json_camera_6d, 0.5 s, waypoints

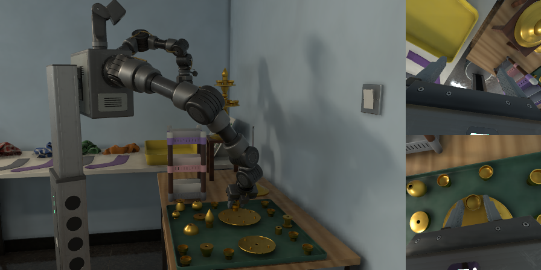R 133 279 1395, -16 66 74, 97 -4 25, 42. L -106 -223 2016, 0 99 16, 51 14 -85, 110. Base. Camera 545, 0 -99 -16
{"right": {"position": [0.133, 0.279, 1.395], "rotation": [-0.195, -0.754, 0.627, 0.967, -0.041, 0.251], "gripper": 0.042}, "left": {"position": [-0.106, -0.223, 2.016], "rotation": [0.860, -0.081, 0.504, 0.510, 0.139, -0.849], "gripper": 0.110}, "base": [0.000, 0.000, 0.000]}

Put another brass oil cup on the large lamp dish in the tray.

{"right": {"position": [0.175, 0.254, 1.344], "rotation": [-0.002, -0.758, 0.653, 1.000, -0.001, 0.002], "gripper": 0.049}, "left": {"position": [-0.106, -0.223, 2.016], "rotation": [0.860, -0.082, 0.504, 0.510, 0.139, -0.849], "gripper": 0.110}, "base": [0.000, 0.000, 0.000]}
